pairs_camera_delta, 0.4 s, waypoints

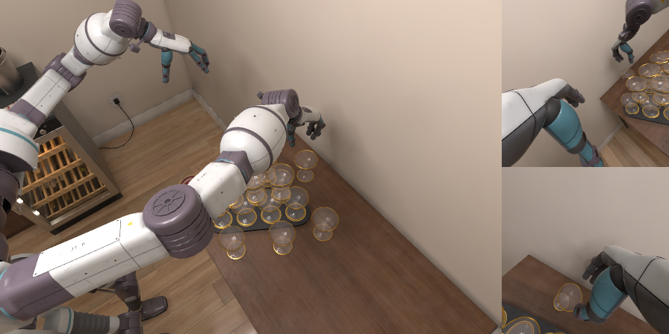R 177 -103 1140, 4 62 79, 84 -44 31, 57, tips 21 18 153, 30 96 154, 5 96 154. L -227 -327 1144, 10 57 81, -95 29 -9, 119, tips 21 13 152, 30 -130 154, 6 -130 154. Camera 1123, -11 -57 -81

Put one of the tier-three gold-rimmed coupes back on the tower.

R: position x=+28 y=+47 z=+76 rotation rx=+3.3 ry=+5.8 rz=+0.6 grip=+34 thumb thumb_x=+0 thumb_y=-18 thumb_z=+0 index index_x=+0 index_y=+18 index_z=+0 middle middle_x=+0 middle_y=+18 middle_z=+0 | L: position x=+0 y=+0 z=-1 rotation rx=+0.0 ry=+0.1 rz=+0.0
